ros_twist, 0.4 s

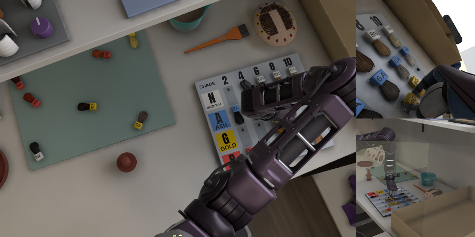R 87 -469 42, -16 10 -98, -56 -83 1, 8, tips 13 25 104, 13 53 105, 6 38 53, -8 36 47, -18 35 42. Base. Camera 128 -84 1130, 15 -17 -97, -75 -66 0

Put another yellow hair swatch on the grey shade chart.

twist: {linear: {x: 0.006, y: 0.001, z: -0.013}, angular: {x: -0.01, y: 0.06, z: 0.05}}
gripper: {position: 0.000}
thumb: {thumb_x: 0.000, thumb_y: 0.000, thumb_z: 0.000}
index: {index_x: 0.000, index_y: 0.000, index_z: 0.000}
middle: {middle_x: 0.000, middle_y: 0.000, middle_z: 0.000}
ring: {ring_x: 0.000, ring_y: 0.000, ring_z: 0.000}
little: {little_x: 0.000, little_y: 0.000, little_z: 0.000}
cmd_vel: {linear: {x: 0.000, y: 0.000}, angular: {z: 0.000}}
